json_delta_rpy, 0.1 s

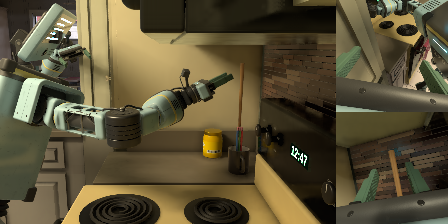R 523 -646 358, 67 -60 43, -67 -74 1, 50. L 393 82 401, -23 -90 -37, -89 35 -30, 110. Camera -461 -1203 459, 75 63 -20, 65 -76 0

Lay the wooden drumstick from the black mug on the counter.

{"right": {"position": {"x": 0.2, "y": -0.7, "z": -0.9}}}
